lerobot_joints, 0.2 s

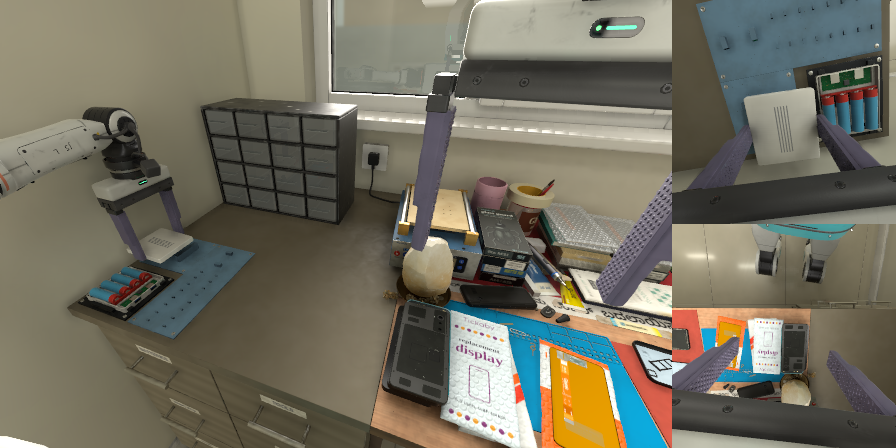R joints 138 10 -99 81 -44 98 -110, 373 -2 286, 0 0 -100, 0 100 0, 128. L joints 109 76 -106 61 -87 94 -100, 422 640 55, 0 0 -100, -100 -10 0, 92. Torso joints 199. Base. Camera 150 41 430, 75 39 -54, 46 -89 0
{"right_j1.pos": 137.6, "right_j2.pos": 10.0, "right_j3.pos": -98.9, "right_j4.pos": 80.8, "right_j5.pos": -43.8, "right_j6.pos": 98.0, "right_j7.pos": -109.6, "right_grip.pos": 100, "left_j1.pos": 109.3, "left_j2.pos": 76.0, "left_j3.pos": -106.2, "left_j4.pos": 60.5, "left_j5.pos": -87.5, "left_j6.pos": 94.4, "left_j7.pos": -100.4, "left_grip.pos": 72, "t1.pos": 199.2, "forward.pos": 0.0, "left.pos": 0.0, "turn_left.pos": 0.0}

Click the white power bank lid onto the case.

{"right_j1.pos": 137.6, "right_j2.pos": 10.0, "right_j3.pos": -98.9, "right_j4.pos": 80.9, "right_j5.pos": -43.8, "right_j6.pos": 97.9, "right_j7.pos": -109.6, "right_grip.pos": 100, "left_j1.pos": 112.2, "left_j2.pos": 85.9, "left_j3.pos": -104.3, "left_j4.pos": 73.9, "left_j5.pos": -90.5, "left_j6.pos": 97.8, "left_j7.pos": -95.5, "left_grip.pos": 64, "t1.pos": 199.2, "forward.pos": -0.1, "left.pos": 0.0, "turn_left.pos": 0.0}
